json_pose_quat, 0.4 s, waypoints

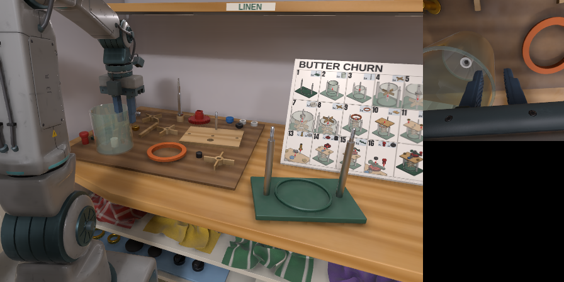R 448 50 112, 0 -1 -100, -11 -99 1, 29. Base. Camera -259 -333 390, 89 17 -42, 19 -98 0
{"arm": {"position": [0.448, 0.050, 0.112], "rotation": [0.003, 0.998, -0.055, 0.000], "gripper": 0.029}, "base": [0.000, 0.000, 0.000]}

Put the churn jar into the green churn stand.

{"arm": {"position": [0.448, 0.050, 0.109], "gripper": 0.000}}
